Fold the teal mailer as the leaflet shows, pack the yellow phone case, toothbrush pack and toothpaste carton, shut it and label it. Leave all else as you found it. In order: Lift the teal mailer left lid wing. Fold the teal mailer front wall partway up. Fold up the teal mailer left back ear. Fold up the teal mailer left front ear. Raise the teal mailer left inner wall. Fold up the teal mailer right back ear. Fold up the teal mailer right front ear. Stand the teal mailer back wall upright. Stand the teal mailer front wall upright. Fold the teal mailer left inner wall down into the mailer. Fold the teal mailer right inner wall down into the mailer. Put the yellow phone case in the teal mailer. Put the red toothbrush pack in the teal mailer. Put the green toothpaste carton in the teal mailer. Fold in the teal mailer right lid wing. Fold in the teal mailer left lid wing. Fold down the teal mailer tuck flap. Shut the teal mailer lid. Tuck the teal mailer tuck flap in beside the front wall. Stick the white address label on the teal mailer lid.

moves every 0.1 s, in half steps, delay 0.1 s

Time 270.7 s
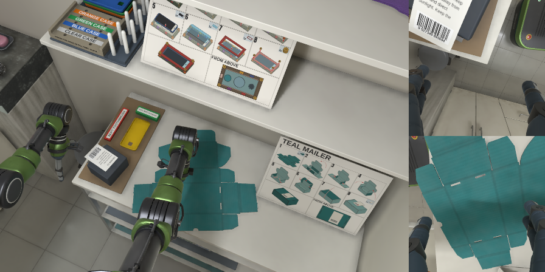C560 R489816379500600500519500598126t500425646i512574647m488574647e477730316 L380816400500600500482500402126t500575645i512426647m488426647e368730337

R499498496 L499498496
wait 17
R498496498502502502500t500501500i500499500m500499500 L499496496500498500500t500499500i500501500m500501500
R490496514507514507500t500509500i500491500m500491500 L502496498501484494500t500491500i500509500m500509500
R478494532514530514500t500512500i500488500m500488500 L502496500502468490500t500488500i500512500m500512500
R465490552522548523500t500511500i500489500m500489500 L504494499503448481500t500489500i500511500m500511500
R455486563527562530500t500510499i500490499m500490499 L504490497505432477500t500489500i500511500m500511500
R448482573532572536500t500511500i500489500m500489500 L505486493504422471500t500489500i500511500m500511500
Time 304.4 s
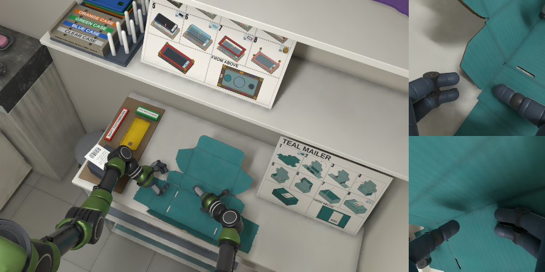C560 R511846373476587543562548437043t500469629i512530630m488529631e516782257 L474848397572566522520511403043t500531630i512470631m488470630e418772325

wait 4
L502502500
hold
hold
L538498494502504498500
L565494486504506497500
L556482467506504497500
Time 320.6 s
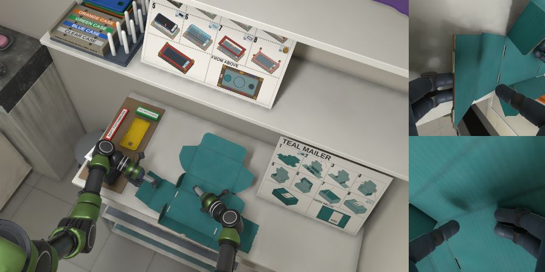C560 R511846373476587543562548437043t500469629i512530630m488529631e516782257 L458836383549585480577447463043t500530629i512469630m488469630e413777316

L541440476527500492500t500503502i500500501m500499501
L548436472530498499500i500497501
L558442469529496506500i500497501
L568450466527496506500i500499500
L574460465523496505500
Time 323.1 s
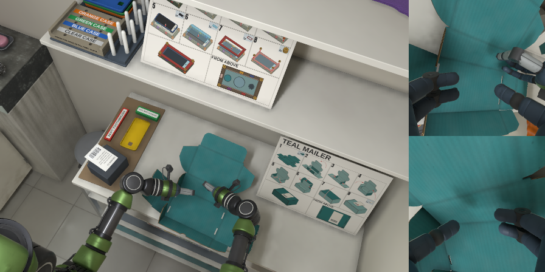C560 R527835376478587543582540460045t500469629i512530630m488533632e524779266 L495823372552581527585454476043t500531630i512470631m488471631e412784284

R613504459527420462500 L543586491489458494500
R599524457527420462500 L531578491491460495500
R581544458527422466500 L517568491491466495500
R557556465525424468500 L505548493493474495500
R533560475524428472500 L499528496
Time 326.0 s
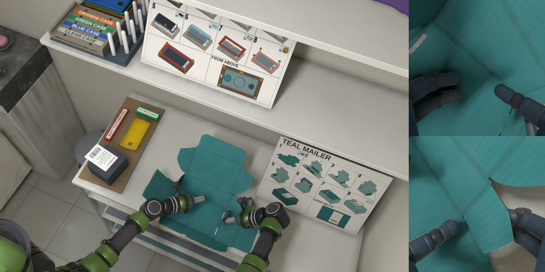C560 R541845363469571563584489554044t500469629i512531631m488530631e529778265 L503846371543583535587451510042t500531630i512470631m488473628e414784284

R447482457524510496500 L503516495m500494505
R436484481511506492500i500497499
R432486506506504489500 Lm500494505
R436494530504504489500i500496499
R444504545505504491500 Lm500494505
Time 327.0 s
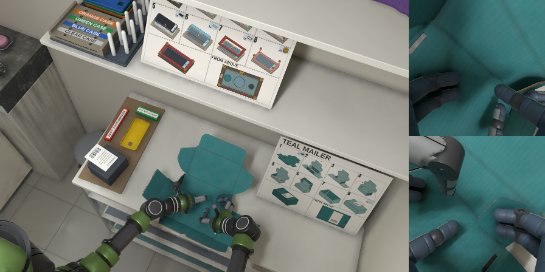C560 R521845369482562577586472543043t500469629i512528630m488530631e519782257 L503845371542584535587452510043t500531630i512470631m488472631e414784284

R500508510
R510486486498498502500
R521466466497496507500i500501500 Lm500493503
R539454452497496509500
R553456448496496511500 Lm500492503
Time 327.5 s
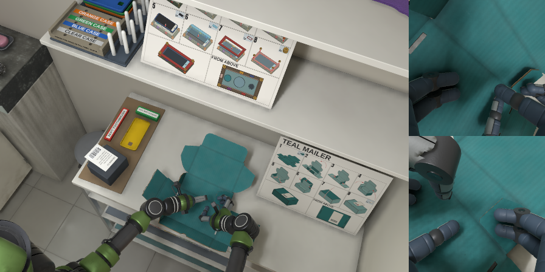C560 R523843367480562576586473544043t500469629i512529631m488530631e519782254 L503845371542584535587452511043t500531630i512470631m488472631e414784284

R568468451496496511500
R577480458496496511500
R575492458492500515500
R565500448487506522500
R543502421475518536500
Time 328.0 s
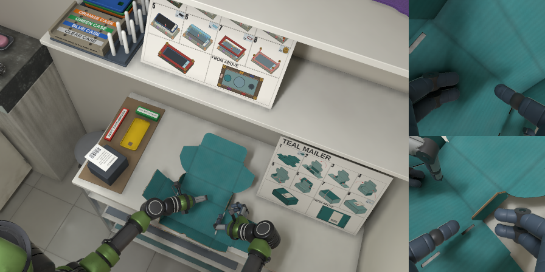C560 R537838357473563573587483546043t500469629i512530630m488530631e523782253 L504845371542584535587452510043t500531630i512470631m488471631e414784284

R520502390463528550500
R497500375456534559500
R485500377456536559500
R478504394462536554500
R476508411466534546500
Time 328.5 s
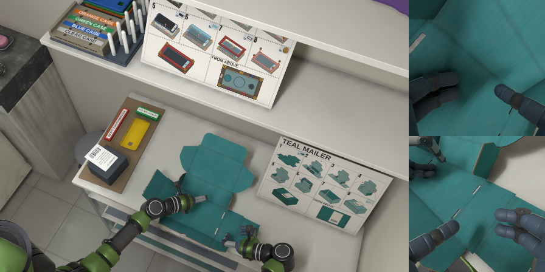C560 R540838333463569562593527525043t500469629i512530630m488530631e518784242 L504845371542584535587452510043t500531630i512470631m488471631e414784284

R473512427469530539500
R472514437471526537500
R468518450473522536500
R466522463473520536500
R465526481473518534500
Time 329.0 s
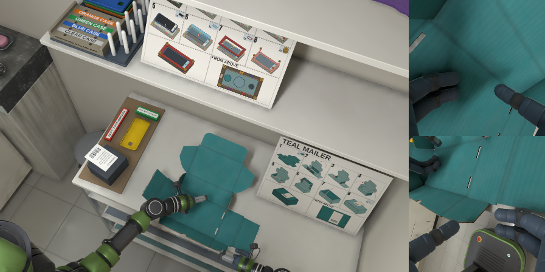C560 R534841318455570555583556497043t500469629i512530630m488530631e510785235 L504845371542584535587452510043t500531630i512470631m488471631e414784284

R469524497476514532500
R478518503483508523500
hold
hold
Lm500493502
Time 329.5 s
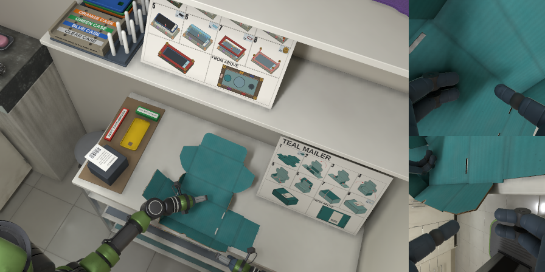C560 R528845317446568550571568482043t500469629i512530630m488530631e511785235 L504845371542584535587452510043t500531630i512470631m488471631e414784284

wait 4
R501500504
R501502504 Lm500493503
hold
hold
hold
R470496519500502500500 Lm500493504
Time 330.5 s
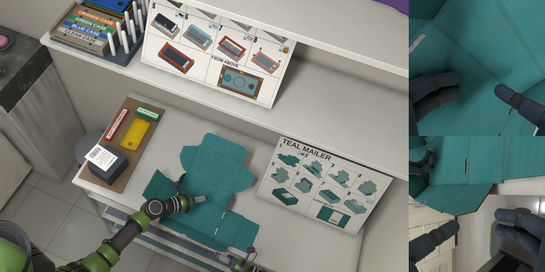C560 R528845317446568550571568482043t500469629i512530630m488530631e511785235 L504845371542584535587452510043t500531630i512470631m488471630e414784284

R447488534
R455476547
R486464553498500500500
R513462561498500502500
R524468567496500503500
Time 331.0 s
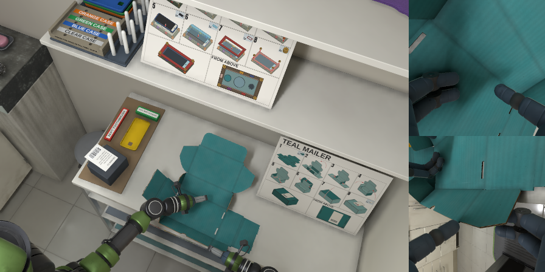C560 R522841325447569550571568481044t500469629i512530630m488530631e511785235 L503845371542583535587452510043t500531630i512470631m488471631e414784284

R517478572496500503500
R501484575496500503500 Lm500492504
R478488568496500503500 Lm500492503
R458490557496500503500
R441492539
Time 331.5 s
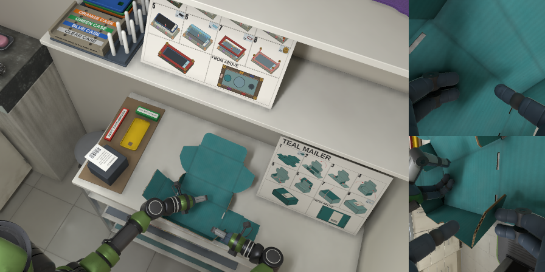C560 R523836339445569547569569479044t500469629i512531630m488530631e517784244 L504845371542584535587452510043t500531630i512470631m488471631e414784284

R430496521i500499500
R430504503m500499499
R433512488
R447518482m500498499
R461522480
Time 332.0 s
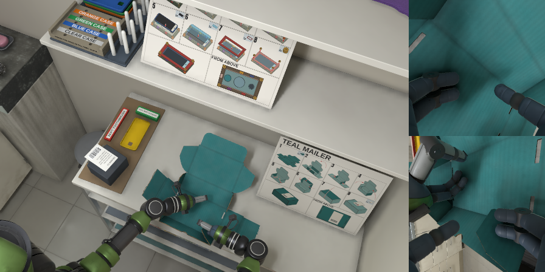C560 R509836342445569547569569479043t500469629i512530630m488530630e513784239 L504845371542584535587452510043t500531630i512470631m488471631e414784284

R478516485m500499500
R493508493
R521488505 Lm500493503
R546472511
R571458514
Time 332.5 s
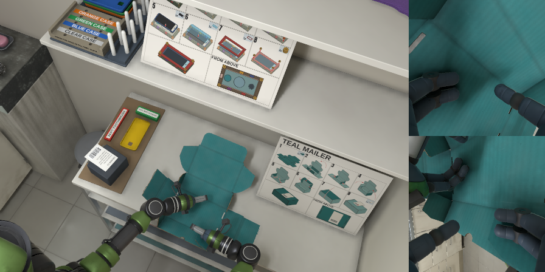C560 R507837340445569547569569479043t500469629i512530630m488529630e513785238 L504845371542584535587452510043t500531630i512470631m488471631e414784284

R583456512498502500500m500501501
R586464509486508504500
R584478508471514510500
R586500507448524516500
R588516509428532521500
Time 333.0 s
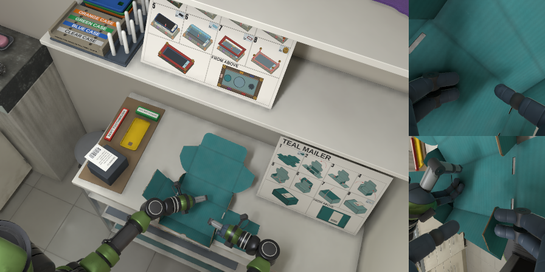C560 R524830342445572543565569469043t500469629i512530630m488530631e518784245 L504845371542584535587452510043t500531630i512470631m488471631e414784284

R591530511417538525500
R589538511413540525500
R584542510411542526500
R578542508411542524500
R562538509412542523500
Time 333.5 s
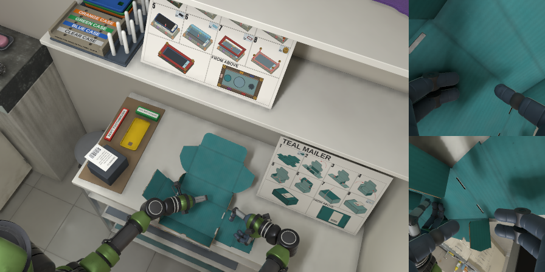C560 R543838343438578512538543418043t500469629i512530630m488530631e532779260 L504845371542584535587452510043t500531630i512470631m488471631e414784284

R548534509418540520500
R528528510430534517500
R511520508446526514500
R501512506467516509500
hold
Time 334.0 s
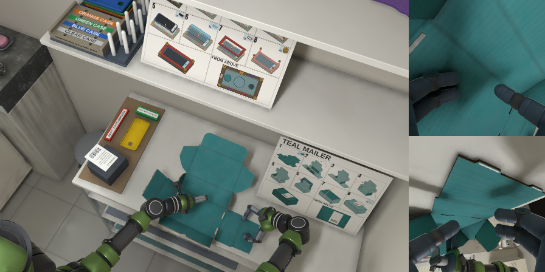C560 R551844344427568489511497401043t500469629i512530630m488530631e542772272 L504845371542584535587452511043t500531630i512470631m488471631e414784284

hold
hold
Lm500493502
hold
hold
Lm500493503
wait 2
Rt500496502i500503502m500503502
Rt500479510i500520510m500520509
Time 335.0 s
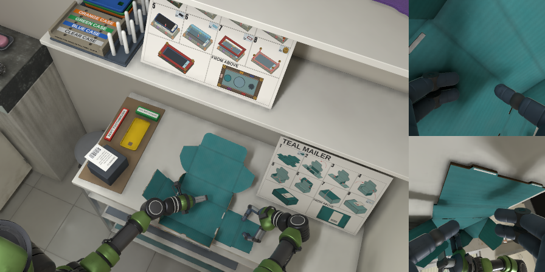C560 R550844344426567488510493401044t500469630i512530631m488530631e542771273 L504846371542584535587452511043t500531630i512470631m488471630e414784284

Rt500455510i500547510m500547509 Lm500493504
Rt500441499i500562498m500562498
Rt500451490i500552488m500552488
hold
Rt500487491
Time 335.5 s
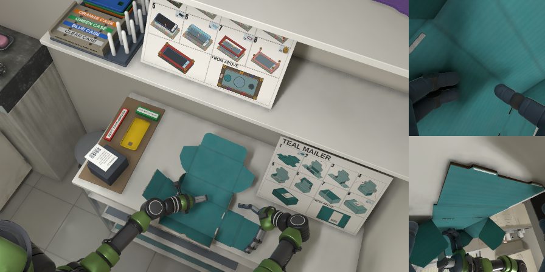C560 R550844344426567488510493401126t500403631i512599631m488599631e542771273 L504845371542584535587452511043t500531630i512470631m488471631e414784284

Rt500494495m500504497
hold
R488508504500502502500i500501499
R470522513501504506500t500499499 Lm500493504
R449530522501508508500
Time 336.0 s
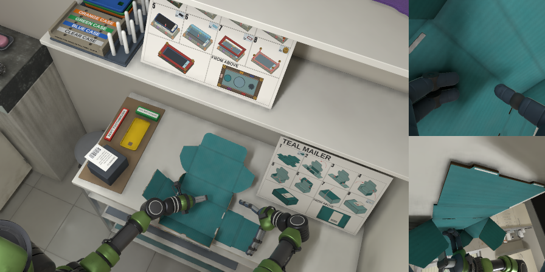C560 R549845345425566489509493401126t500398627i512602629m488602629e542771273 L504845371542584535587452511043t500531630i512470631m488471631e414784284

R437524528503510508500
R437514522505516505500
R443502509509524505500
R451494497512532502500
R454488491512536502500
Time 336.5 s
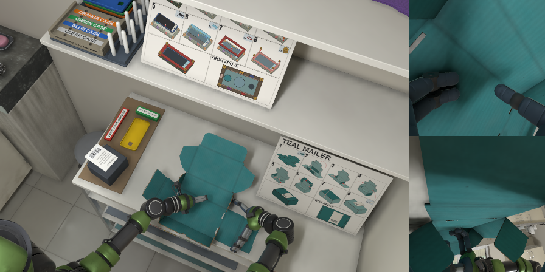C560 R536848349422563502495498400126t500398628i512602628m488602629e533777266 L504845371542584535587452511043t500531630i512470631m488471631e414784284

R452488489510538502500
R452490491509540503500
R453494497508540501500t500498499
R458496502506538499500
R467498507504530499500
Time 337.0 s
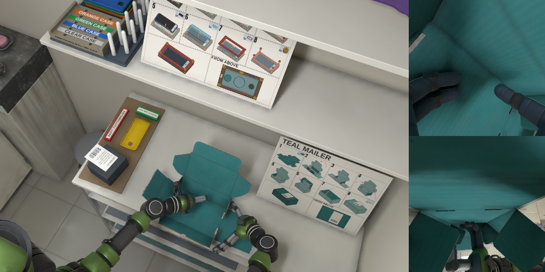C560 R527846348427562529466504406126t500395625i512602628m488602629e518784247 L504845371542584535587452510043t500531630i512470631m488471631e414784284

hold
Rt500502502
Rt500503502
Rt500503502 Lm500494503
R494500503500500498500t500503502
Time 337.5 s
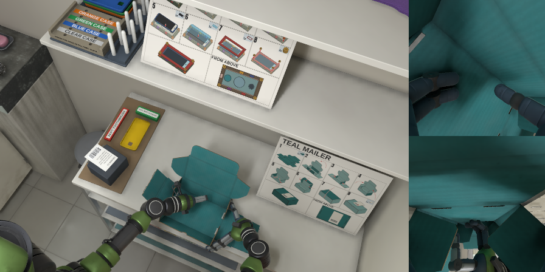C560 R526846348429561535459504409126t500396626i512602628m488603628e516784243 L504845371542584535587452510044t500531630i512470631m488470631e414784284

R494500503t500503501m500499501
hold
hold
Rt500496496 Lm500495503
Rt500494495
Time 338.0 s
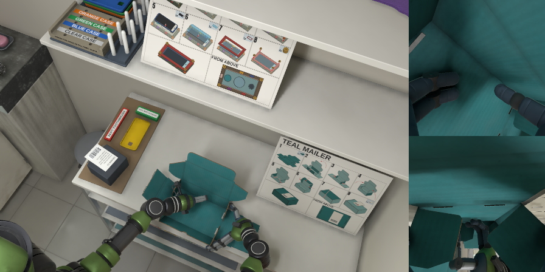C560 R526846348429561536458505409126t500403631i512602628m488603628e516784243 L504845371542584535587452510044t500531630i512470631m488470631e414784284

Rt500500499i500495503
R497500505i500487509m500499501
R499498508498500502500t500501500i500487509
R499496508499498504500t500498499i500488508
R501494506501498504500i500491505
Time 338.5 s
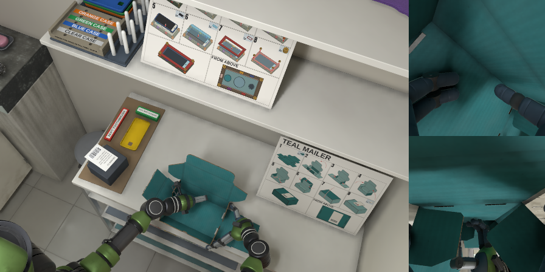C560 R526845349429560536458504409126t500404632i512589638m488604627e516784244 L504845371542584535587452510043t500531630i512470631m488471631e414784284

R501492506501498506500i500488507
R503494504501498506500i500487508
R505492503501498506500i500489506
R505492503503498506500t500504503i500499500m500496503
R505492505503498506500t500515510i500491503m500489508
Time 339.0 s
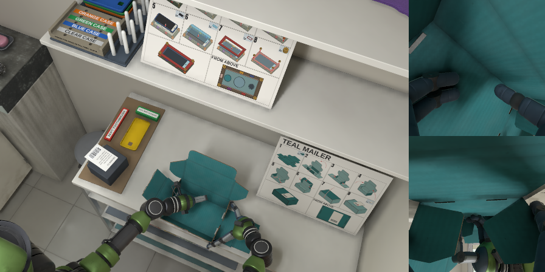C560 R526843349425556535460504409126t500402630i512578644m488602629e517784245 L503845371542584535587452510043t500531630i512470631m488471631e414784284

R507492505503500508500t500526514i500482505m500482512
R505490503t500527513i500477506m500481511
R502492502501498506500t500528511i500471508m500479510 Lm500494502
R502494502501496506500t500526508i500468505m500476508
R502494502501496506500t500535510i500460500m500471509
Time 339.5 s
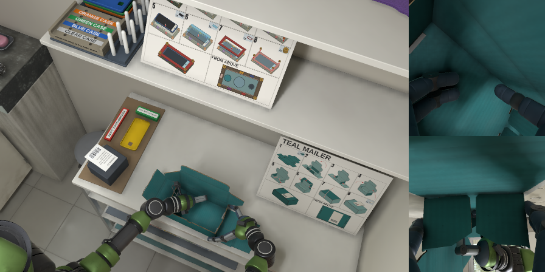C560 R528842350423552536459503409126t500422642i512570647m488574645e518784246 L504846371542584535587452510043t500531630i512470631m488471631e414784284

R500492502t500538509i500456498m500473508
R500492502501498504500i500455498
hold
Rm500478505
Lm500493504
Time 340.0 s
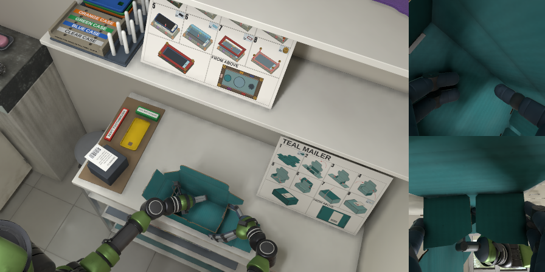C560 R528841350421550537460503409126t500422642i512569645m488568648e519784247 L504845371542584535587452510043t500531630i512470631m488472630e414784284

Rt500536509i500455500m500477505
hold
Lm500492504
Rt500535509m500476505
hold
Rt500534509i500455500
hold
R500498500500498498500t500533509i500455500m500476505 L499508494t500502500i500499500m500490504
R498502498 L497486494m500489504
R495504497 L499468492511508492500
Rt500532509i500454500m500475505 L502454490525518492500m500490502
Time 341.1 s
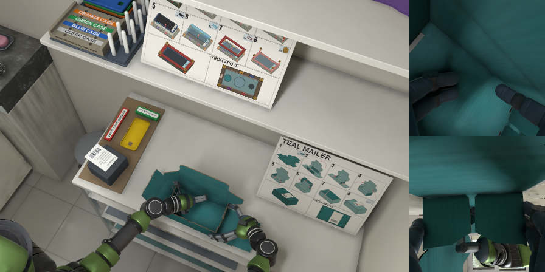C560 R528841350421550536460503408126t500420642i512567646m488567648e519784247 L504844370543583535587451509048t500533630i512469631m488464634e413785283

R497504494 L495432493532524495500m500498500
L473408498528524500500m500505497
L447390512521518503500m500507497
L425392525514514502500m500506497
L418410535510510500500
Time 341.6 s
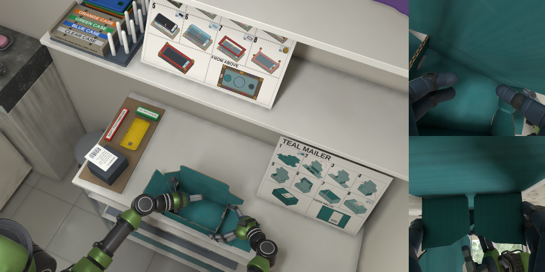C560 R528842349421550536460503408126t500419641i512566646m488566649e519784247 L497825372550575543586451486047t500533630i512469631m488467631e409785277

L427432537510508499500
L447454534510508499500
R498500498 L468472531508510499500
L484486527506514499500
L492494526504516499500
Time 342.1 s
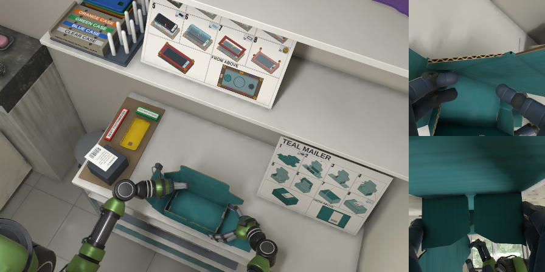C560 R528842350421550536460503408126t500419641i512566646m488566649e519784247 L487815379554572543584451477047t500533630i512469631m488468631e410785279

Rt500533509i500455499m500475504 L496498527502516500500
L498498527502516500500
L501498530502516500500
L505500532500516500500i500499500
L512502537500516500500
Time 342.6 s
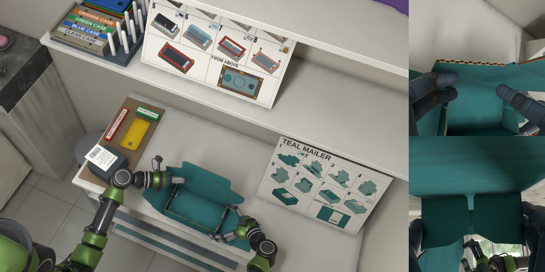C560 R528842350421550536460503408126t500418641i512566646m488565649e519784247 L487815385559571537580451466046t500533630i512470630m488468631e413784288

L516508542500518500500
L521514545500520500500i500498500
L523522547500522500500
L525530545501522504500
L524540539504522512500i500498501
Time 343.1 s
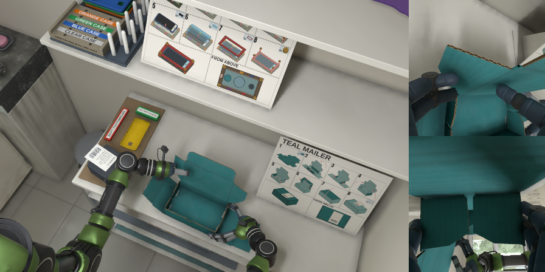C560 R528842350421550536459502409126t500417640i512565646m488564649e519784246 L491818394564572529575451455047t500533630i512469630m488468631e417781304

L513528520504516512500t500499500
L497500494501508504500
Rt500534510i500455499m500475504 L481476470497502496500i500498502
R497500496502496498500 L473466454497500494500
L470468446497502494500
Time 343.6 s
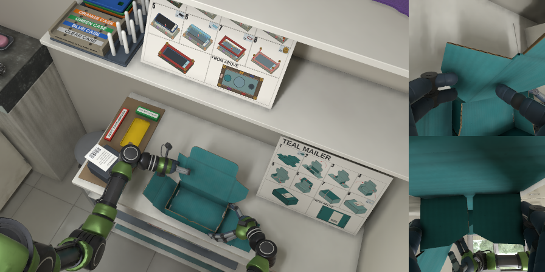C560 R528842350421550536459503409126t500417640i512564647m488564649e519784246 L490818394564573525573453450047t500532630i512468631m488468631e418780306

L471474442
L472480437499504496500
R500500500 L476488437500506498500
L484492446500508498500i500501499
L491496467i500502499
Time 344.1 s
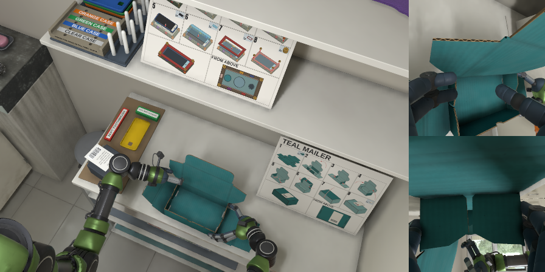C560 R527842349421550536460503408126t500417640i512564647m488564649e519784247 L485814381566572522570452448047t500532630i512467631m488468631e414783294

hold
hold
hold
L468482519501506504500
L433470538503510506500
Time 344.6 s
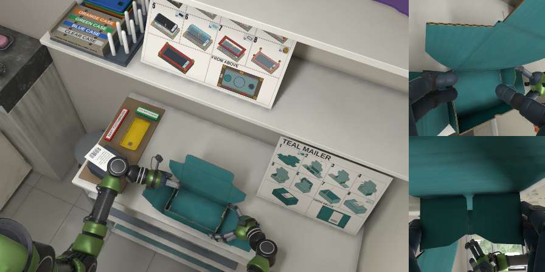C560 R527842349421550535461503408126t500417640i512564647m488564649e519784247 L484814380566572521569452446046t500532630i512469631m488468631e414783294

L397482558503512504500
L376514565504510499500
L372552562
L378578551
L414592531500502500500
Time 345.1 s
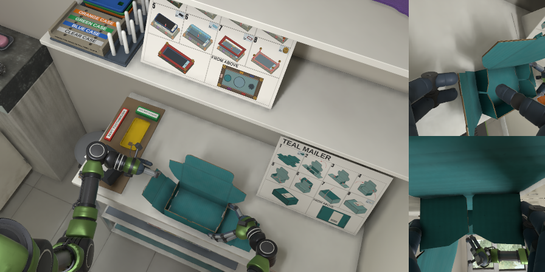C560 R527842350421550535461503408126t500417640i512564647m488564649e519784247 L459818393568571518566453441046t500532630i512469631m488468631e410780307

L455590513500504500500
L505570491500506498500
L543542477501506496500
L568508468501506492500
L578486464502508488500t500501500
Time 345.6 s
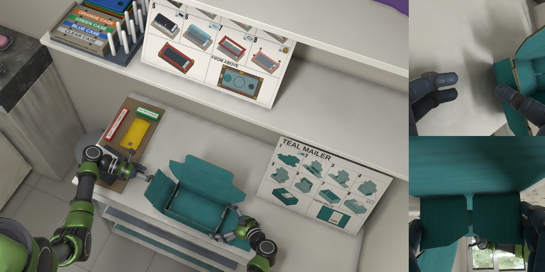C560 R527842350421550535461503408126t500417640i512564647m488564649e519784247 L460831392570569516562451438046t500532630i512469631m488468631e410779310

L581480463500508486500
L583486463500508484500
L583498463498508486500
L581510461499506490500
L573522459502500498500
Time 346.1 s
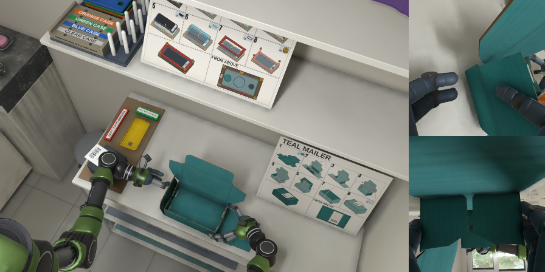C560 R527842350421550535461503408126t500417640i512564647m488564649e519784247 L478829385578562511553445435047t500533629i512469631m488468631e414780307

L560534455505492509500
L539538450511484521500
L521538450516478528500
L509526464513482522500
L501516480t500501501
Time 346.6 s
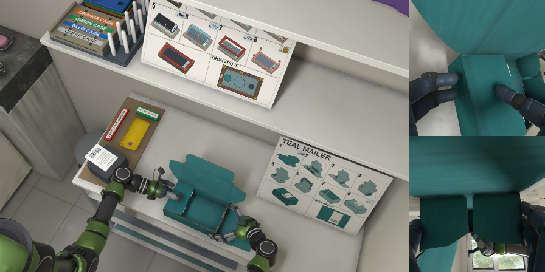C560 R527842349421550535461503408126t500417640i512564647m488564649e519784247 L486836376568570523565457438047t500533629i512469631m488468631e414783293

hold
hold
hold
Rt500517507i500477502m500488503 L500514500506490513500i500505500m500505500
Rt500499500i500499500m500499500 L502524502512482525500
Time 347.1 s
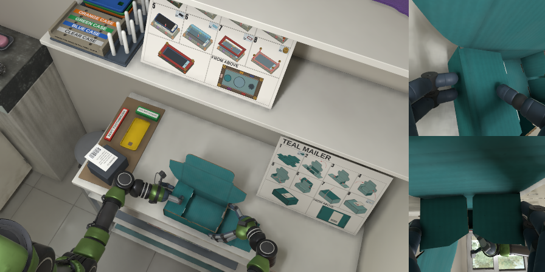C560 R527842349421550535461503408126t500417640i512565646m488564649e519784247 L486837375565571526568460439047t500534629i512469631m488469631e414784291

Rt500499499i500501500m500501500 L503528504517476532500t500499500i500505500m500505500
Rt500498498i500502500m500502500 L499526506521474533500i500505500m500505500
Ri500502500 L497524507521474531500i500499500m500505500
L495520507520476527500t500495498i500502499m500502499
Ri500500501 L495518507517480520500t500495499
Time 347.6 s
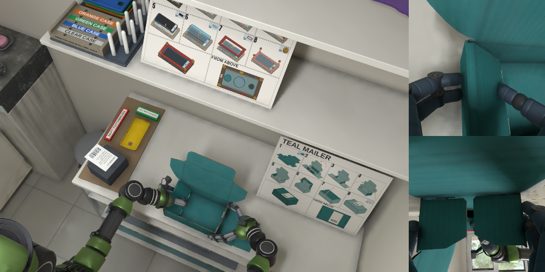C560 R528842350421550535461503408126t500412637i512569646m488569648e519784247 L485843377541579545585484449040t500533629i512474630m488476630e412784284

L495514505514486514500t500495499i500503499m500501499
L494510503513490508500
Ri500499500m500497501 L492506503513494504500t500497500i500502500
Rt500502501 L494506503514496500500i500502500m500502500
L497506505512496498500t500498500i500502500
